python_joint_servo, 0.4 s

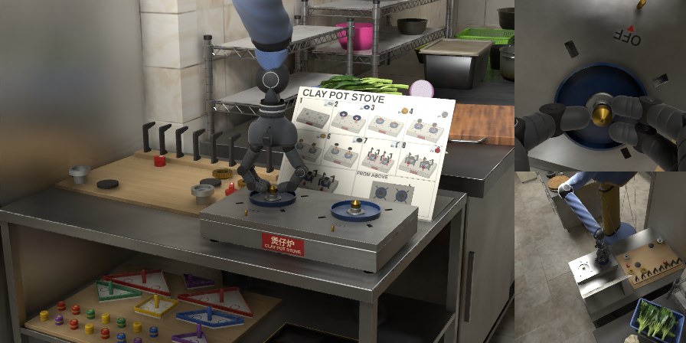R joints 78 95 -111 90 -58 1 8, 407 -873 873, -1 0 -100, 21 98 0, 20, tips 0 -22 159, 15 20 160, -15 20 160. Torso joints 869. Base. Camera -1323 -909 1450, 96 4 -29, 4 -100 -2
arm.servo_j([1.370, 1.658, -1.935, 1.578, -1.013, 0.009, 0.132])
arm.gripper.move(0.020)
arm.move_thumb(0.000, -0.022, 0.159)
arm.move_index(0.015, 0.020, 0.160)
arm.move_middle(-0.015, 0.020, 0.160)
torso.move(0.869)
base.move(0.000, 0.000, 0.000)

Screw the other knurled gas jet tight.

arm.servo_j([1.296, 1.653, -1.868, 1.576, -1.005, 0.014, -0.644])
